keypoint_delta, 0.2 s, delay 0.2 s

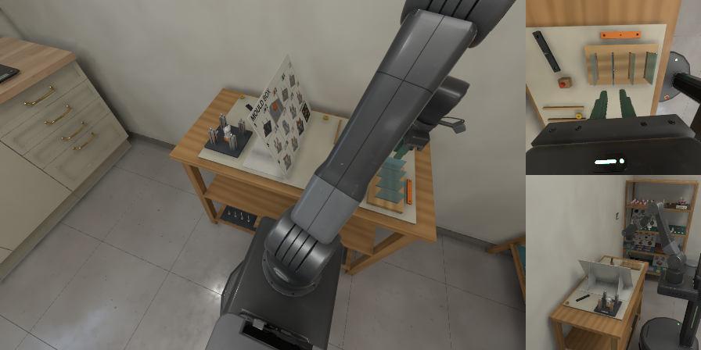R 452 559 477, -1 100 0, -29 0 -96, 22. Base. Camera 728, 0 82 57, 100 0 0

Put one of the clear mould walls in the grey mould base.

R528543490503500498498500500
